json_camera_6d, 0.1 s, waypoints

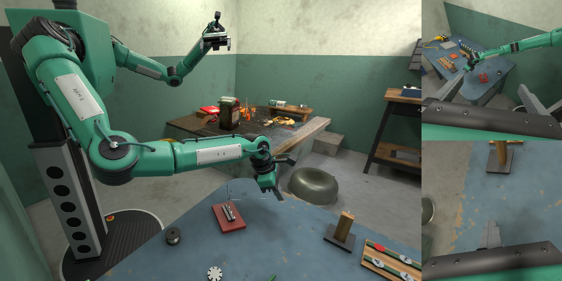R 230 184 662, 49 81 33, -34 53 -78, 0. L 19 -408 890, -4 75 -66, -99 4 10, 110. Camera 527, 0 -91 -41
{"right": {"position": [0.230, 0.184, 0.662], "rotation": [0.805, -0.266, -0.530, -0.339, 0.526, -0.780], "gripper": 0.000}, "left": {"position": [0.019, -0.408, 0.890], "rotation": [-0.103, -0.663, -0.742, -0.994, 0.039, 0.103], "gripper": 0.110}}

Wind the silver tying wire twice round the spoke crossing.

{"right": {"position": [0.225, 0.203, 0.620], "rotation": [0.554, -0.103, -0.826, -0.645, 0.574, -0.504], "gripper": 0.001}, "left": {"position": [0.019, -0.408, 0.891], "rotation": [-0.104, -0.663, -0.741, -0.994, 0.040, 0.103], "gripper": 0.110}}
